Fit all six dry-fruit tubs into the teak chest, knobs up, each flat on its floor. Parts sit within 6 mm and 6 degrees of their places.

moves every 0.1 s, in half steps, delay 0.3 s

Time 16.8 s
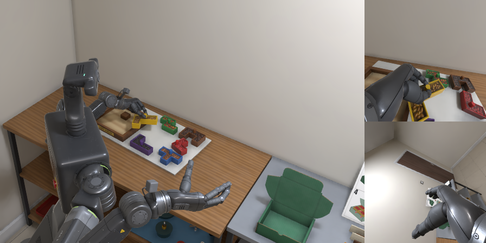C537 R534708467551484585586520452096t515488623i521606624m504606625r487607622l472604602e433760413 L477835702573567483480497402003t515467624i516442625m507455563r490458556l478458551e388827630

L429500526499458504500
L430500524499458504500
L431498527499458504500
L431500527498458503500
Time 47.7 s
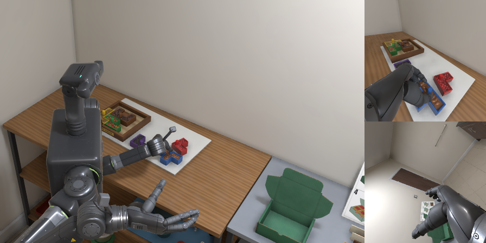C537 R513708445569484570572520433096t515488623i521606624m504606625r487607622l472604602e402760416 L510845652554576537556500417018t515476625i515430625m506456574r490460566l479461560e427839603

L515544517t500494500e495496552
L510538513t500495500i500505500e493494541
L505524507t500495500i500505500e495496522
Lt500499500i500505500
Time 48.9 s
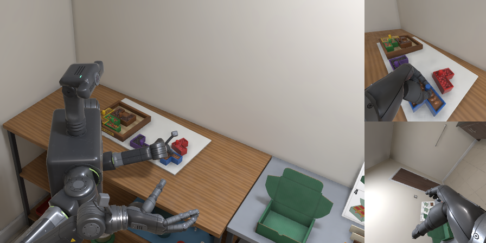C537 R513708445570484570572520433096t515488623i521606624m504606625r487607622l472604602e402760416 L513853655553576536556500417003t515467625i516440625m506456573r490460564l479461558e426838612

L502482501m500500497r500500497l501499498
L502462504m500500497r500500497l500500498
L501436506
L500420513500504500500m500500497r500499497l500500498e523494523
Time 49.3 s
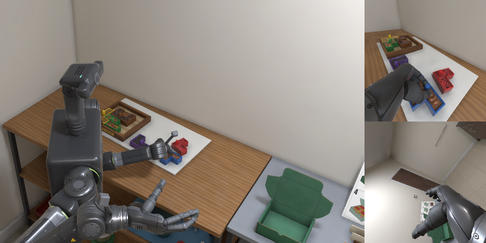C537 R513708445569484570572520433096t515488623i521606624m504606625r487607622l472604602e402760416 L513852655553576536556500417003t515466624i516441625m506456569r490460561l479460555e427838612

L495420529500514503500e507490543
L489434550500524503500m500500497l500499498e484486559
L480462568500532503500e451482563
L474484579502538501500t502488497m500499498r499499499e422476566
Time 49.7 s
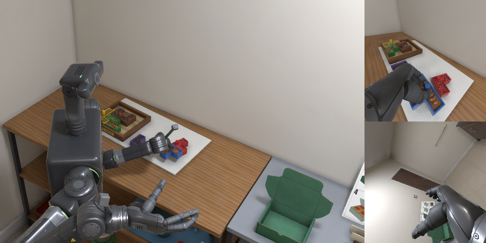C537 R513708445569484570572520433096t515488623i521606624m504606625r487607622l472604602e402760416 L512842655554576536556500417003t514466624i516441625m506456566r491460558l479460553e430838614

L470496581502540501500e406468564
L466498575502540501500e402460560
L464498571500542503500t503488496r500498499
L461498566500542503500
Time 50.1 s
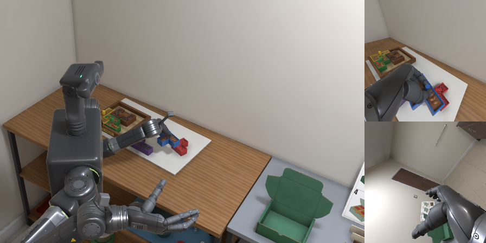C537 R513708445569484570572520433096t515488623i521606624m504606625r487607622l472604602e402760416 L509833667558577525538501407003t514466624i516441625m507455563r490459557l478459551e422834626

L459498562500540503500
L455498557499540502500
L454500553499540502500e412424538
L450498550500540503500
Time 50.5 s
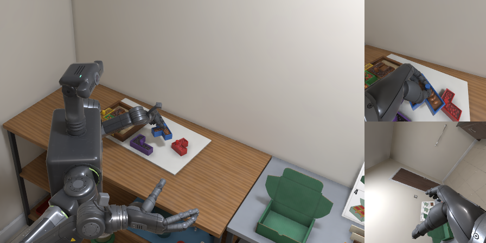C537 R513708445569484570572520433096t515488623i521606624m504606625r487607622l472604602e402760416 L501833682562578505506502400003t515466624i516440625m507455563r490457556l478459551e398822639

L447498545500540503500
L446498539499542502500
L443498534499542502500e446422516
L440498531500540503500e466454501
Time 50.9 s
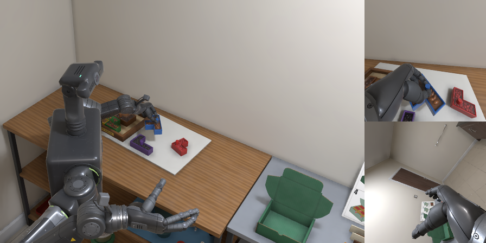C537 R513708445569484570572520433096t515488623i521606624m504606625r487607622l472604602e402760416 L492833690560579490482501402003t515466624i516440625m507455563r490457556l478459551e386811645

L438498527500538503500e481490488
L434498522499540504500e495516483
L432498515498542503500e506532482
L433496511498542503500e509524489
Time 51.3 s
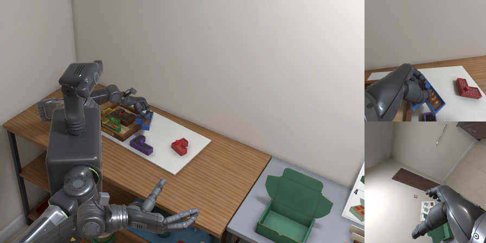C537 R513708445569484570572520433096t515488623i521606624m504606625r487607622l472604602e402760416 L480833697553580474455501411003t515466624i516440625m507455563r490457556l478459551e376796649

L434498506499540502500
L442500503500534503500
L459514501500524503500
L477526500500514503500
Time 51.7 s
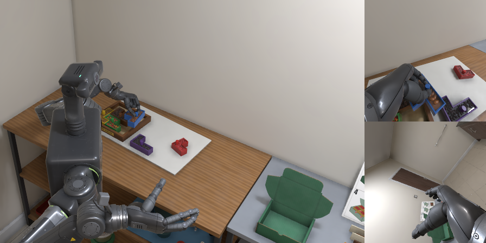C537 R513708445569484570572520433096t515488623i521606624m504606625r487607622l472604602e402760416 L466833701543581460432499426003t515466624i516440625m507455563r490457556l478459551e376800646

L493532499
L500528500
L503516500
hold
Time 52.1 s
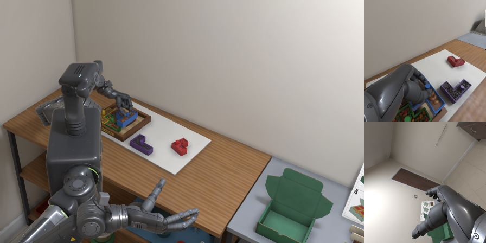C537 R513708445569484570572520433096t515488623i521606624m504606625r487607622l472604602e402760416 L456836701534581453420498440003t515466624i516440625m507455563r490457556l478459551e377800647

hold
hold
hold
L501502498498500499500
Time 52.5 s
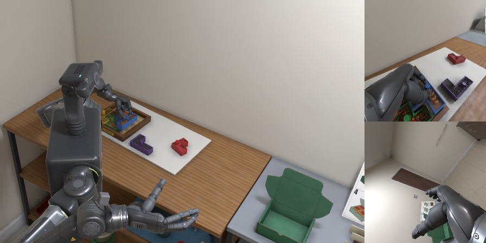C537 R513708445569484570572520433096t515488623i521606624m504606625r487607622l472604602e402760416 L456839701533581453420498440003t515466624i516440625m507455563r490457556l478459551e377801647

L502506497497500495500
L502510497493500492500
L502510497
L500510500
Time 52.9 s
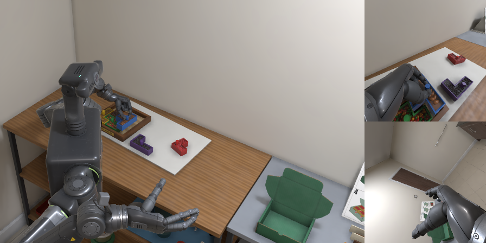C537 R513708445569484570572520433096t515488623i521606624m504606625r487607622l472604602e402760416 L456840701535581452420498440003t515466624i516440625m507455563r490457556l478459551e378802646

L503508500
L502508501
L500508503
L499510504
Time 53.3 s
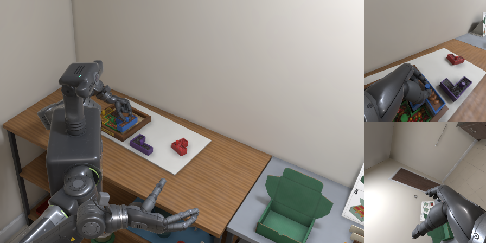C537 R513708445569484570572520433096t515488623i521606624m504606625r487607622l472604602e402760416 L456842700536579450420499440003t515466624i516440625m507455563r490457556l478459551e379803646

L502508504
L503508502
L502508501
L501510498
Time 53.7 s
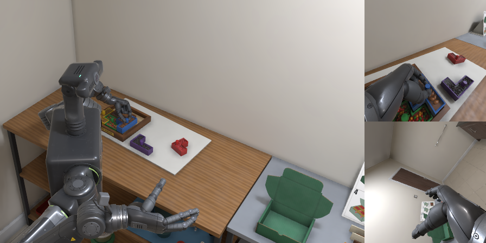C537 R513708445569484570572520433096t515488623i521606624m504606625r487607622l472604602e402760416 L456844701536579450420499440003t515466624i516440625m507455563r490457556l478459551e379804646

L500510497
L501508498501500498500
L501508498
L502508497
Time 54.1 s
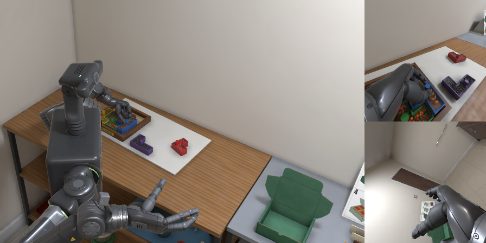C537 R513708445569484570572520433096t515488623i521606624m504606625r487607622l472604602e402760416 L456846701536579450420499440003t515466624i516440625m507455563r490457556l478459551e380805646

L501510496
L501510496
L501510498
L501508498i501510497
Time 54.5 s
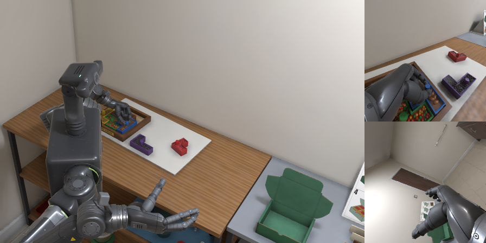C537 R513708445569484570572520433096t515488623i521606624m504606625r487607622l472604602e402760416 L456848701537579450420500440003t515466624i516440625m507455563r490457556l478459551e380806645

L501504498
hold
Lt501489497i502512497
hold
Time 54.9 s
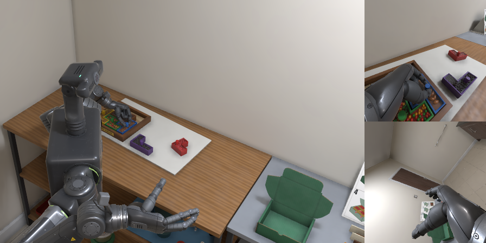C537 R513708445569484570572520433096t515488623i521606624m504606625r487607622l472604602e402760416 L456850700537579450420500440003t515465624i516440625m507455563r490457556l478459551e381807644

Lt502490497i502511496
Lt501495498i501505498
Lt500500499i500499500
L501498498t500501500
Lt500502500i499498500
L503496500t500502500
L503496500t500503500i499497499
L503486500t500508500i500492500m500500502r500501502l500502502
L502472501t500508500i500494500m500501507r500502506l500502505
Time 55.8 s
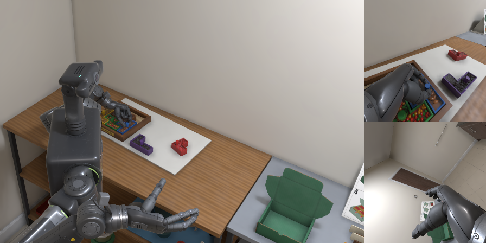C537 R513708445569484570572520433096t515488623i521606624m504606625r487607622l472604602e402760416 L456850700537579451420500440005t515467624i516437626m507455563r490457556l478459551e381807644

L505456497500502500500m500501505r500502504l501502505
L513446487498506499500m500501508r500503504l501500503e484476508
L526452470496512499500r500501505l500500502e491482508
L540474450491520498500m500501504l500500502e503494510
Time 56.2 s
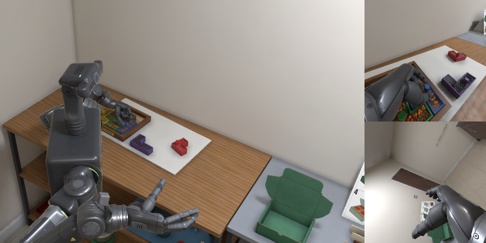C537 R513708445569484570572520433096t515488623i521606624m504606625r487607622l472604602e402760416 L456848700537579450420500440015t515474624i515431625m507455565r490458558l478460553e380806644

L555492434490528497500m500500502e515506510
L563500423488534496500r500500502l500500502e523510513
L566508420488534493500r500500501e530514514
L561520423488532493500
